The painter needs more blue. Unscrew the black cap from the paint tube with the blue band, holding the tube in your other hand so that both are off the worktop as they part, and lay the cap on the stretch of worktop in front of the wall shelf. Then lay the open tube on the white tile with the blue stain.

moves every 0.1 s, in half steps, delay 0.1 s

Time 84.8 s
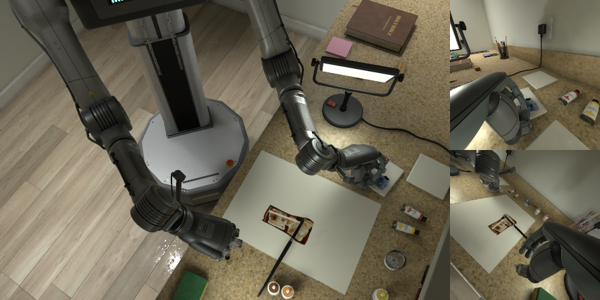C562 R475737313502600505596500473022t518536648i528576649m508576649r489548578l474547571e402701383 L585759359546584470425518436004t521461628i522430629m508447575r488449566l474450560e520726441

hold
hold
L496498502499498498500
hold
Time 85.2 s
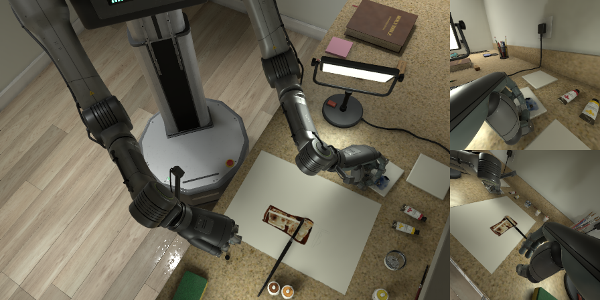C562 R475735315502600505596500473022t518536648i528576649m508576649r489548578l474547571e403701383 L585760359546584470425518436004t521461627i522430629m508447575r488449566l474450560e520726441

hold
hold
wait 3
R498498501
hold
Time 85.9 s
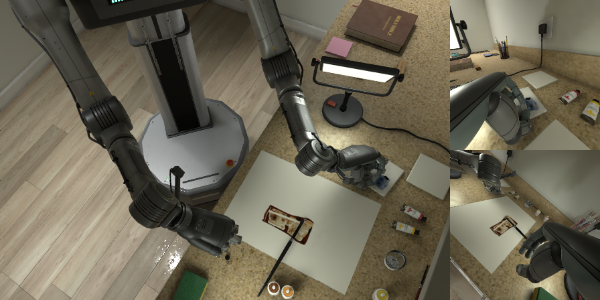C562 R475735315501600505596500473022t518536648i528576649m508576649r489548578l474547571e403701383 L585760359546583470426518435004t521461627i522430629m508447575r488449566l474450560e520726441

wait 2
Lt500496498i500504498
Lt500499500i500501500
Lt500501500i500499500
Lt500501500
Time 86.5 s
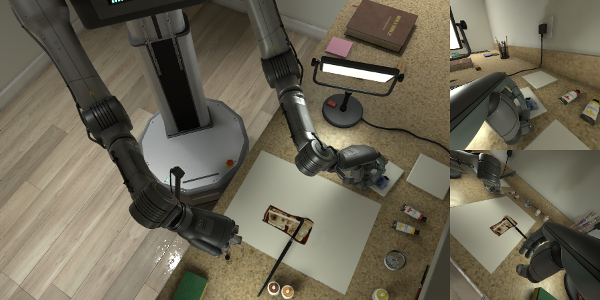C562 R475735314501600505596500473022t518536648i528576649m508576649r489548578l474547571e403701383 L585760359546583470426518435005t521461628i521430630m508447575r488449566l474450560e520726441

Lt500501500i500499500
Lt500502500i500499500
Lt500505500i499494500m500500501r500500501
Lt500509502i499491500m500501506r500501502l500501502
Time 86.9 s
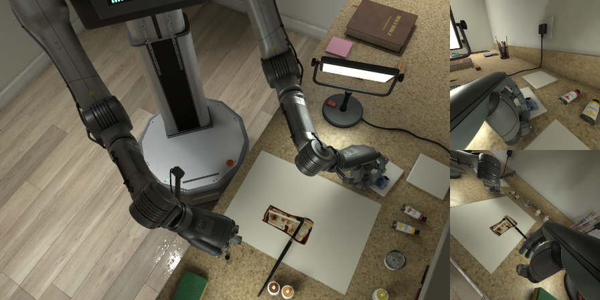C562 R475735314501600505596500473022t518536648i528576649m508576649r489548578l474547571e403701383 L585760359547583470426518435008t521463628i521428630m508447575r488449567l474450560e520726441

Lt499507501i499492500m500501507r500503507l501502506
Lt499503500i499495500m500500507r500501504l501502504
Lm500500507r500503505l501502506
Li500499500r500502504l501501505
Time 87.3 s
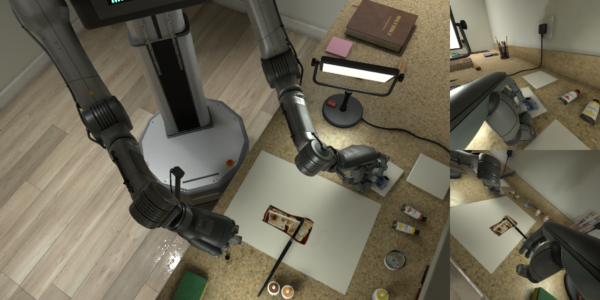C562 R475735314501600505596500473022t518536648i528576649m508576649r489548578l474547571e403701383 L585760359547583470426518435019t520470628i520419630m508448583r488451572l474453565e520726441

Lm499500504r500502504
Ll500500502
L498494501m500500501r500499502
hold
hold
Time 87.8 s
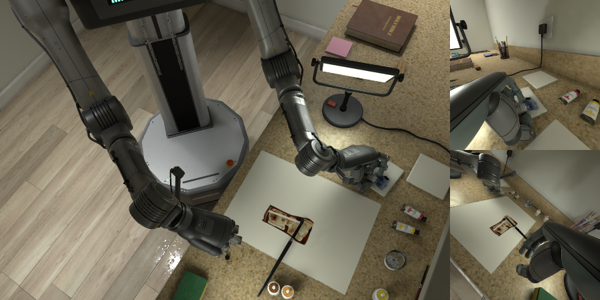C562 R475735314501600505596500473022t518536648i528576649m508576649r489548578l474547571e403701383 L585760359547583470426518435019t520470628i520418630m507448588r488453577l474454570e520726441

L499494503
L497488503r500500501
L497476503
L492458501
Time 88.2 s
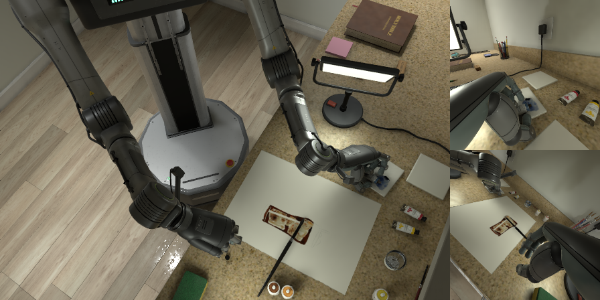C562 R475735314501600505596500473022t518536648i528576649m508576649r489548578l474547571e403701383 L585759359547583470426518435019t520470628i520418630m508448588r488452578l474454571e520726441

L483438497
L468426493
L450424487
L441430487
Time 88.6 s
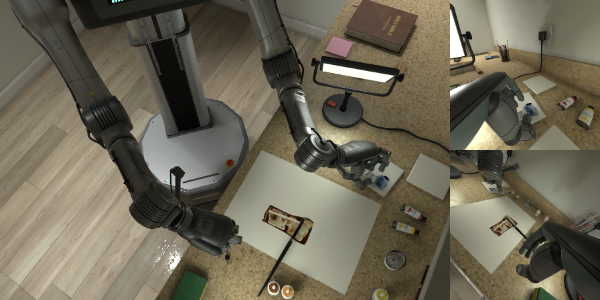C562 R475735315501600505596500473022t518536648i528576649m508576649r489548578l474547571e403701383 L583751358547583470426518435019t520470628i520418630m508448588r488453579l474454571e520725440

L441436487500500500500
L447446489
L456456491
L466470493
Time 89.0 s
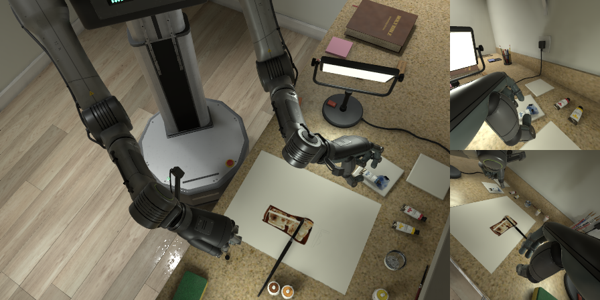C562 R475735314501600506596500473022t518536648i528576649m508576649r489548578l474547571e403701383 L575741356546583470426518435019t520470628i520418630m508448588r488453579l474454571e515725437

L481480498
hold
hold
hold
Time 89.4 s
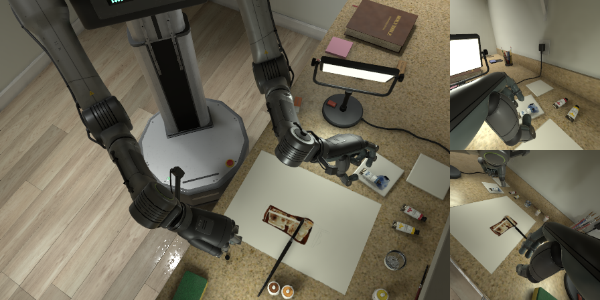C562 R475735314501600505596500473022t518536648i528576649m508576649r489548578l474547571e403701383 L571737355546583470426518435019t520470628i520418630m508448588r488453579l474454571e513725435

hold
hold
hold
hold
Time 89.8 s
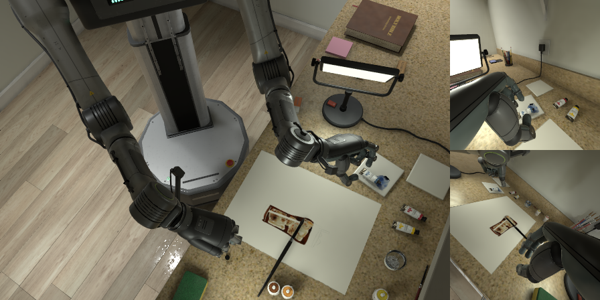C562 R475735314501600505596500473022t518536648i528576649m508576649r489548578l474547571e403701383 L571737355546583470426518435019t520470628i520418630m508448588r488453579l474454571e513725435

hold
hold
hold
hold
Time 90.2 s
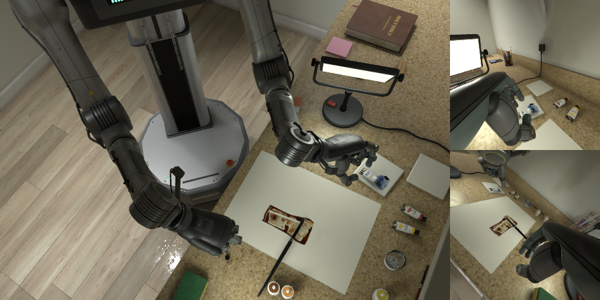C562 R475735314502600505596500473022t518536648i528576649m508576649r489548578l474547571e403701383 L571737355546583470426518435019t520470628i520418630m508448588r488453579l474454571e513725435

done
